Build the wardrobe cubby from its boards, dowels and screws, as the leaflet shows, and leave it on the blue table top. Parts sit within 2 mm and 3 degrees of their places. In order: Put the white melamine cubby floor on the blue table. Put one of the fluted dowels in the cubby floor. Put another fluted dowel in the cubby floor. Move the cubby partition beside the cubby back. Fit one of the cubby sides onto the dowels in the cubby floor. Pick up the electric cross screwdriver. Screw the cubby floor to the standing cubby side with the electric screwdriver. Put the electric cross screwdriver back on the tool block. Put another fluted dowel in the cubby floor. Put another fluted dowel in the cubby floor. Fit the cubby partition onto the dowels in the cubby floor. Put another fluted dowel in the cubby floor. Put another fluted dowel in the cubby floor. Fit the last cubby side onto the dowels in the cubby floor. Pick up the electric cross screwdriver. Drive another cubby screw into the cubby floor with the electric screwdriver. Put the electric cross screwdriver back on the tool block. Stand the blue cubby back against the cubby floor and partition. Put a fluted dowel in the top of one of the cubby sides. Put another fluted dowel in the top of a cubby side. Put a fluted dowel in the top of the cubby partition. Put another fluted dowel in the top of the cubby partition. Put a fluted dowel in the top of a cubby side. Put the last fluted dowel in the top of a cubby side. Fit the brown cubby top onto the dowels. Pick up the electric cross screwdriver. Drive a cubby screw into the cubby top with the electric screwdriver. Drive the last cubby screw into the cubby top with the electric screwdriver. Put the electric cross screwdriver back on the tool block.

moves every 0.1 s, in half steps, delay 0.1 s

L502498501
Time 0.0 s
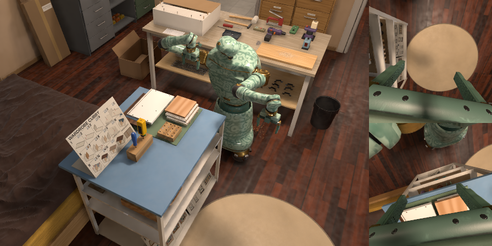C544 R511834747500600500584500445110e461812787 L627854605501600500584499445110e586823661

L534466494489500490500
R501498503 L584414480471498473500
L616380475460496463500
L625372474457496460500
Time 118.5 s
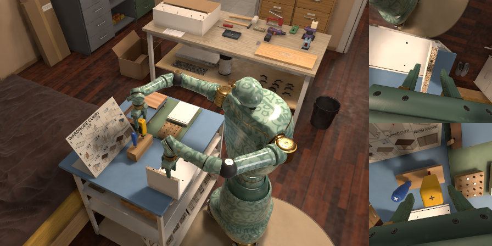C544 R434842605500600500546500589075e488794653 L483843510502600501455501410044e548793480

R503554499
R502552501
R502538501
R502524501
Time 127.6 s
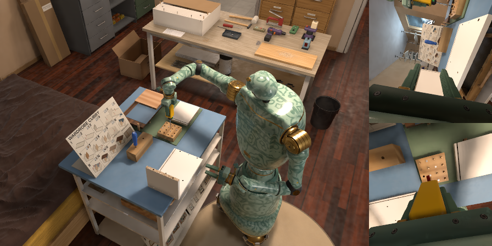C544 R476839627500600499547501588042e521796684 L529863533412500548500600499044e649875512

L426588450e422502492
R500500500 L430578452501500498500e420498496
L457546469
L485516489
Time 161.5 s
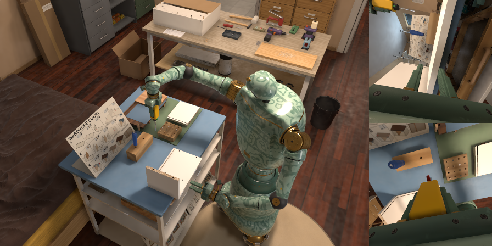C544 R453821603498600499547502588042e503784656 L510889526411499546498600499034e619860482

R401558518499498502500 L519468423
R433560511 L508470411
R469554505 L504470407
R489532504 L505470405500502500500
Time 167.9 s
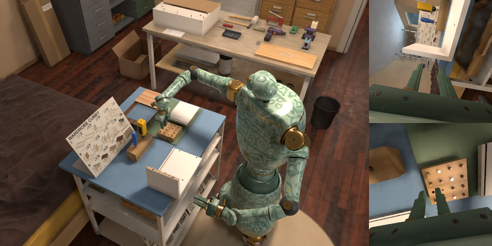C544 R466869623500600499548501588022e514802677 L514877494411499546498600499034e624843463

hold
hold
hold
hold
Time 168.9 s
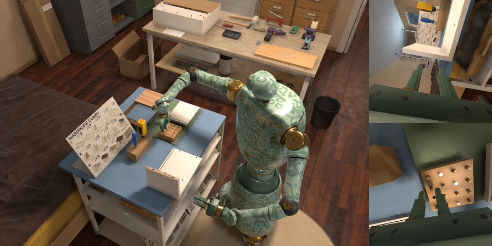C544 R466874623500600499548501588022e513804676 L514877494411499546498600499034e624843463

R501532503
R502532501
R502526501
R502516501
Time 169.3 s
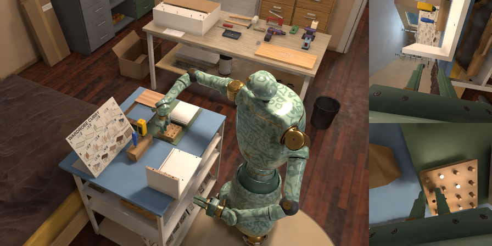C544 R466879624500600499548501588022e513805675 L514877494411499546498600499034e624843463

hold
hold
R500500500500500500478
hold
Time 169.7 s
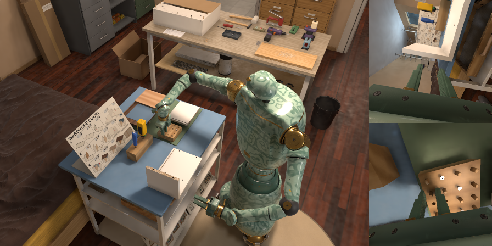C544 R466881624500600499548501588022e513806675 L514877494411499546498600499034e624843463

hold
R502502501
hold
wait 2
R500490500
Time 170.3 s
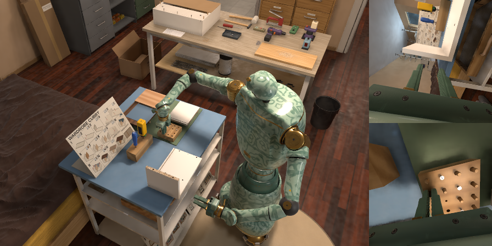C544 R466881624500600499548501588006e513806675 L514877494411499546498600499034e624843463

R500478500
R500466500
R503458493
R519466456
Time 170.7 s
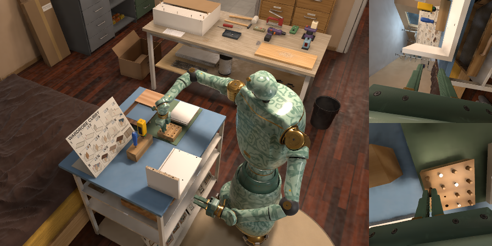C544 R466873623500600498548501588006e514804676 L514877494411499546498600499034e624843463

R531478415e473490463
R541494389e464496445
R547508381e460506430
R549516377e461510422
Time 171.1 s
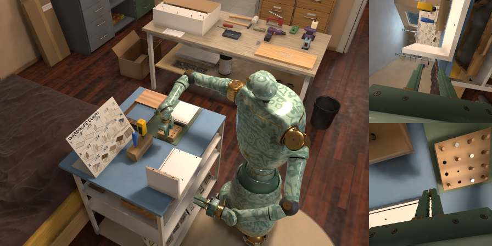C544 R474871601500600499548500588006e506804664 L514877494411499546498600499034e625843463

R549516377497500501500
R549514377
R546514378
R546514378
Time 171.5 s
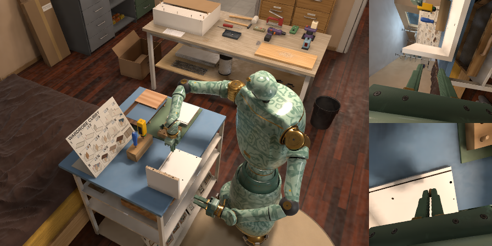C544 R483874576500600499548501588006e500807649 L514877494411499546498600499034e624843463

R547514376
R549514377
R547514381
R542520392
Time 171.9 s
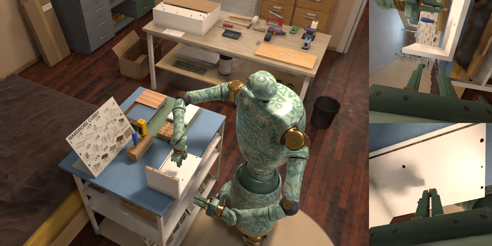C544 R494877549501600499548500588006e498811624 L514877494411499546498600499034e624843463

R535524411
R519516449
R505506485
R500502500497500501500
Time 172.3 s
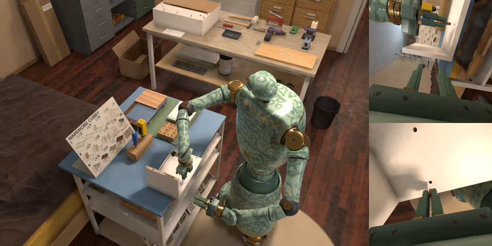C544 R500880533500600499548501588006e502815605 L514877493411499546498600499034e625843463

R499502502
hold
R499502502
R494504508
R490506513
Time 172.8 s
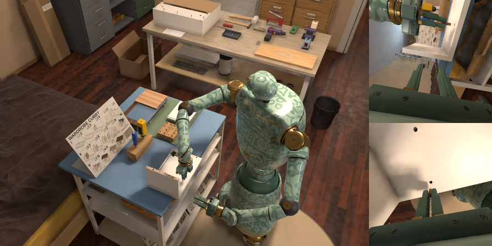C544 R499880533500600498548502588006e502815605 L514877494411499546498600499034e625843463

R491504509
R498502504
hold
hold
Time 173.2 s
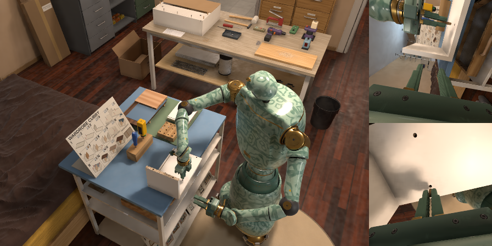C544 R498881535500600498548502588006e501815607 L514877494411499546498600499034e625843463

R497510501
R493516501
R495516502
R499510502
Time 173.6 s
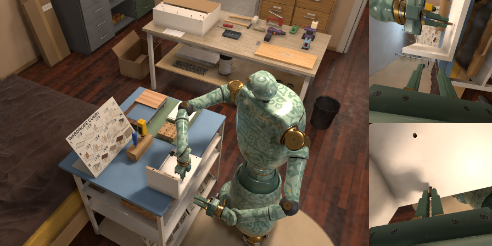C544 R497882535500600498548502588006e501816607 L514877494411499546498600499034e624843463

R502510501
R500510500
R500510500
R502510501
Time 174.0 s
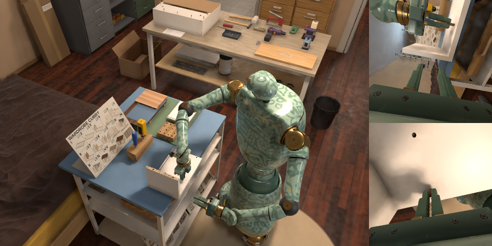C544 R497884535500600498548502588006e502817607 L514877494411499546498600499034e625843463

hold
hold
hold
R500516500
R502524501
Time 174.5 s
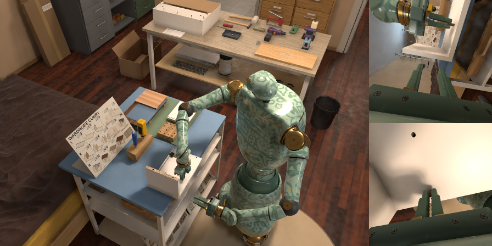C544 R497885535500600498548502588006e502817607 L514877494411499546498600499034e624843463

R502530501
R502532501
R502520501
R502508501501500498516
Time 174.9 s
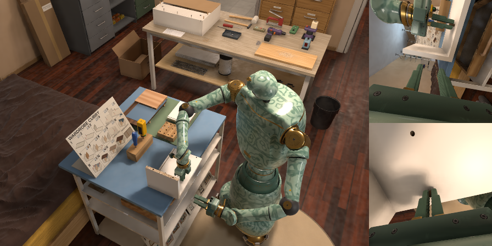C544 R497887535500600498548502588006e502818607 L514877494411499546498600499034e624843463

R502506501
hold
hold
hold
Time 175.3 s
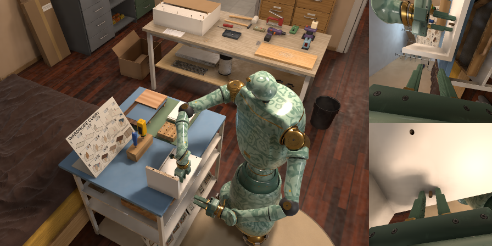C544 R497887535500600499548501588022e502819606 L514877493411499546498600499034e625843463

hold
R499476502
R496452509499500502500
R491452542
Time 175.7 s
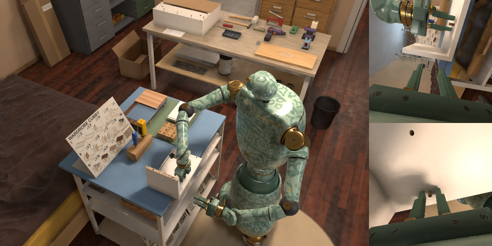C544 R497885535500600498548501588022e502818607 L514877493411499546498600499034e625843463

R484464581
R479478607
R476490617501498498500
R477494620
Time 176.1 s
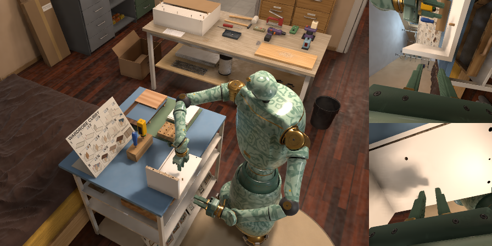C544 R494876551499600498548503588022e498812624 L514877494411499546498600499034e624843463

R477494620503500499500
R477494620
R477494620504500497500
R476494621e533470604
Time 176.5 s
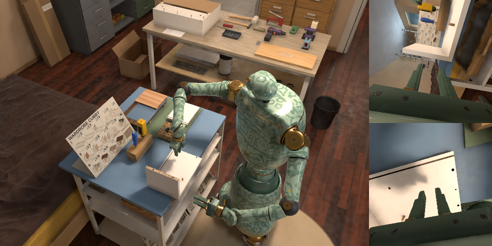C544 R489874577499600498548502588022e500809649 L514877494411499546498600499034e624843463

R476494621
R477494620
R479496620
R477494620
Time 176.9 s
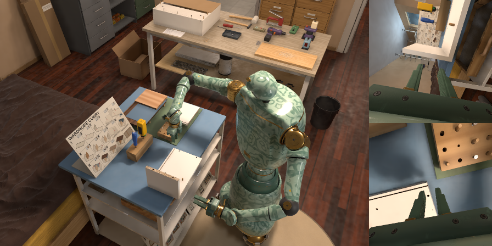C544 R484872604500600499548501588022e509804670 L514877494411499546498600499034e625843463

R476496617503500499500
R480508603
R486520582
R491516547
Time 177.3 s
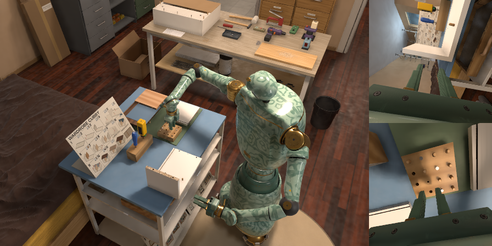C544 R479872629500600499548501588022e522802685 L514877494411499546498600499034e625843463

hold
hold
hold
R506504496
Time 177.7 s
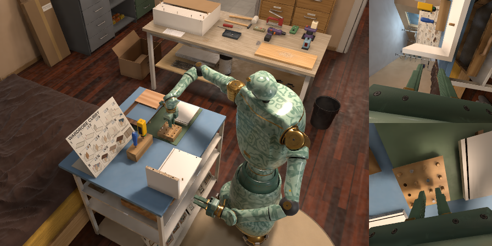C544 R478874635500600499548500588022e524801687 L514877494411499546498600499034e625843463

R512504493502502501500
hold
hold
R502502501
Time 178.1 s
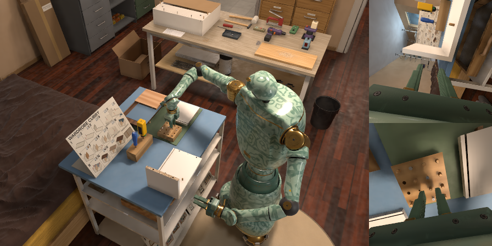C544 R480874634500600500548500587022e524801687 L514877494411499546498600499034e625843463

hold
R502504501
R502518501
R502532501
R500532500
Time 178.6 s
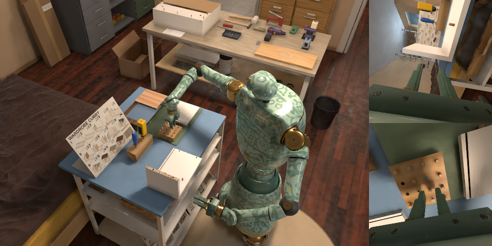C544 R480877634500600500548500587022e523802687 L514877494411499546498600499034e625843463

R500526500
R502516501
hold
hold
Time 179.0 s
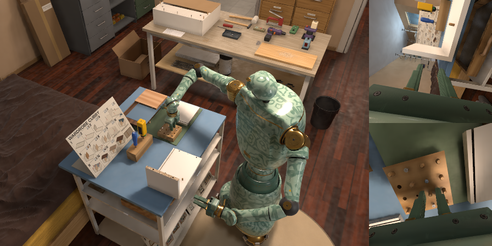C544 R480881634500600500548500587022e523803686 L514877494411499546498600499034e625843463

R500502500500500500478
hold
hold
hold
hold
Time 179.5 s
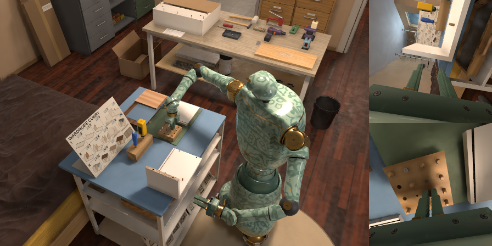C544 R480881634500600500549500587006e523803686 L514877494411499546498600499034e625843463

hold
R500490500
R500476500
R502464501
R499458493
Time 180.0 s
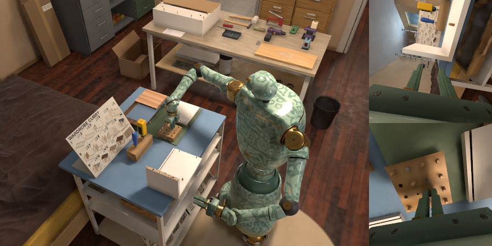C544 R480877634500600500548500587006e524802687 L514877494411499546498600499034e625843463

R496466456
R494480418
R492498395e440504434
R490510385e437504422
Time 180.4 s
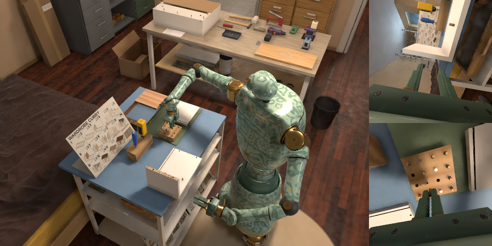C544 R479871624500600501548499587006e519802682 L514877494411499546498600499034e625843463

R490514380497500501500e442508416
R492516379e448514407
R492514381e454510401
R492514381
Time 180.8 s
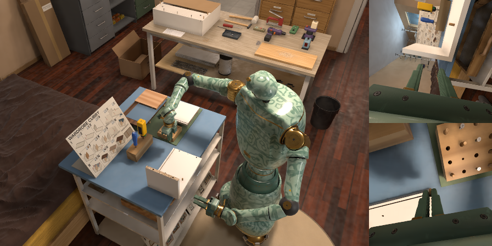C544 R476873598501600500548499587006e505805663 L514877494411499546498600499034e624843463

R490514380
R490516380498498504500
R492516381
R493516384497500501500
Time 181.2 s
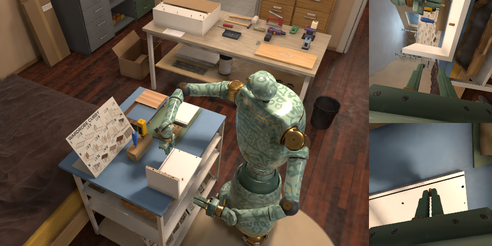C544 R474876572500600500548500588006e498808638 L514877494411499546498600499034e625843463

R493520397497500501500
R493524417
R496518452
hold
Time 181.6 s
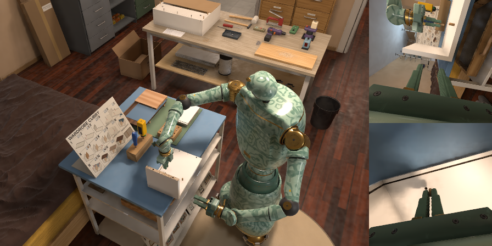C544 R472880548501600500548500588006e499812613 L514877493411499546498600499034e625843463

hold
hold
hold
R500502500
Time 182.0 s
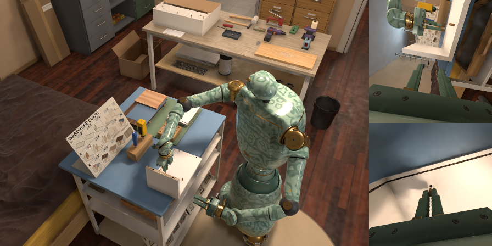C544 R472880547500600499548501588006e499812613 L514877494411499546498600499034e625843463

R499506502
R498516504
R498520504
R497514501
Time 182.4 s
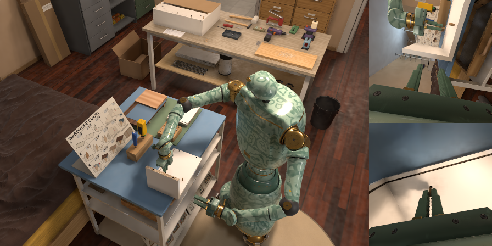C544 R472882547500600499548501588006e499813613 L514877494411499546498600499034e625843463

R500510500
R502510501
R502510501
R500510500
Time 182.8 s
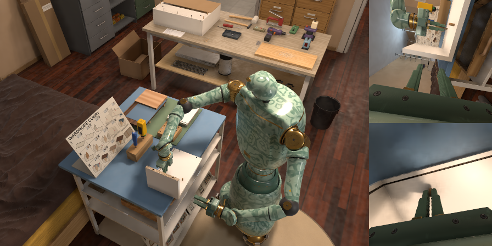C544 R471884548500600499548501588006e500815613 L514877494411499546498600499034e625843463

R498510499
hold
hold
R497516501
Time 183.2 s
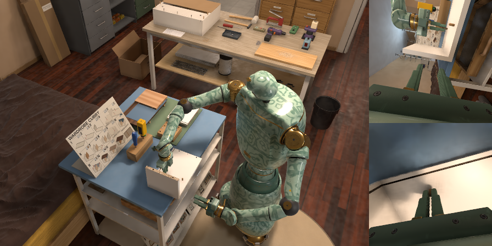C544 R472885548500600499548501588006e500815612 L514877494411499546498600499034e625843463

R497526501
R497532501499500502500
R497534501
R497522501
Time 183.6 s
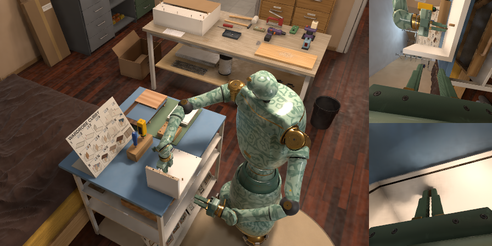C544 R472887548499600499548501588006e500816612 L514877494411498546498600499034e625843463

R497510501500500500516
R497506501
R497506501500500500500
hold
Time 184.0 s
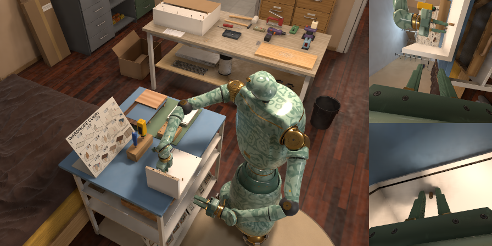C544 R471888548500600499548501588022e500816612 L514877494411499546498600499034e625843463

hold
hold
hold
R503476499 L500478500
R500446500 L502454501
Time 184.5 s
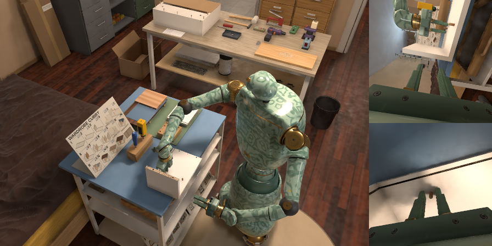C544 R471888548500600499548501588022e500816612 L514877494411499546498600499034e625843463

R481420507491500505500 L502446501
R462404515482498509500 L502450501
R448398522475498510500 L501468503
R441400523473500511540
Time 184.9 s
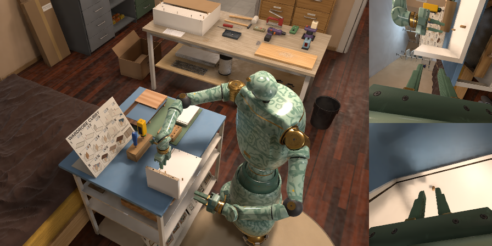C544 R467871549495600492547509588022e498808619 L514866493411499546498600499034e627838459

R436402523472500513540
R436400523471498515540
R438400524473498516540
R438400524474500514539
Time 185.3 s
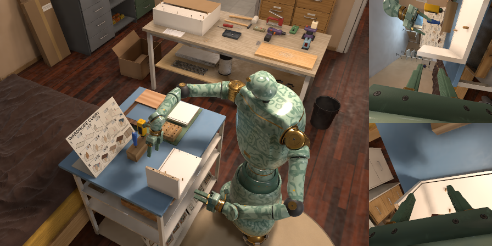C544 R453848555485595471544533584071e497801634 L514865494411499546498600499034e628838459

R436398523472500513500
R437400526471498515500
R439404536468498516500
R444418549468500516500
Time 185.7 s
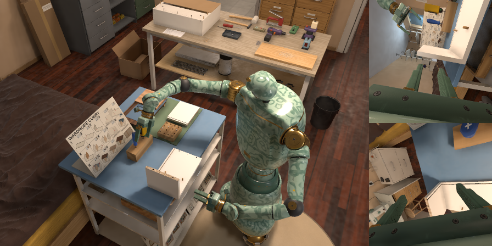C544 R439825560475584452538555575110e498796641 L514865494411499546498600499034e628838459

R457454577469500514500
R472490602469498514500
R480508612469498514500
R484512614471500515500
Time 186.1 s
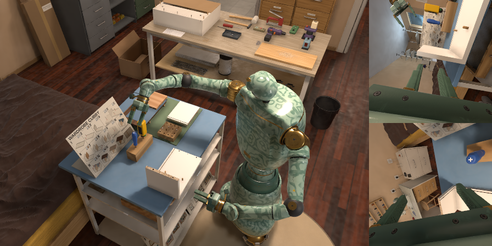C544 R430813577466566433530575559110e502799657 L514865494411499546498600499034e628838459

R486514615472498513500
R488514607473498511500
R491508566483500508500
R499504522
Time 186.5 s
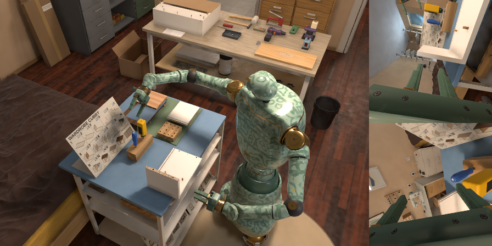C544 R426815602461546421520589542110e513805675 L514865494411499546498600499034e628838459

hold
R502502496500500500500
hold
hold
